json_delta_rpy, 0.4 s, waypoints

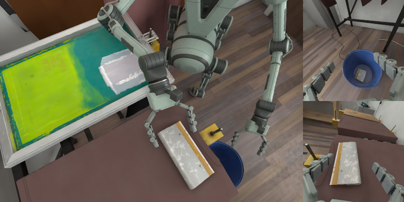R 767 -21 818, 70 50 -51, 59 -81 2, 116. L 675 367 483, 82 -3 -57, -4 -100 -1, 116. Camera 863 -73 1332, -36 -10 -93, -26 97 0

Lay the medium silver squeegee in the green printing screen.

{"right": {"position": {"x": 13.3, "y": 33.9, "z": -9.2}, "rotation": {"roll": -2.1, "pitch": 1.9, "yaw": 9.5}}, "left": {"position": {"x": 0.1, "y": -0.3, "z": -0.3}, "rotation": {"roll": -0.1, "pitch": -0.1, "yaw": 0.4}}}
